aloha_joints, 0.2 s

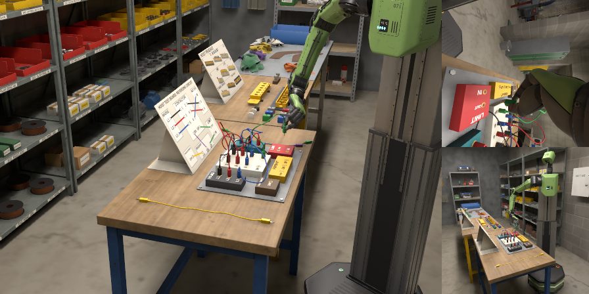R joints -63 49 81 48 -36, 119 -401 935, 73 -14 -67, 23 97 5, 1, tips 17 36 125, 16 59 126, 7 45 62, -11 43 56. Torso joints 923. Base. Camera 1621 854 1676, -62 -68 -40, -74 67 1
[-1.106, 0.847, 1.417, 0.841, -0.634, 0.01, 0.017, 0.036, 0.125, 0.016, 0.059, 0.126, 0.007, 0.045, 0.062, -0.011, 0.043, 0.056, 0.923, 0.000, 0.000, 0.000]

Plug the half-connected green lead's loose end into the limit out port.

[-1.076, 0.822, 1.439, 0.720, -0.625, 0.00, 0.018, 0.047, 0.121, 0.017, 0.048, 0.122, 0.007, 0.045, 0.062, -0.011, 0.043, 0.056, 0.923, 0.000, 0.000, 0.000]
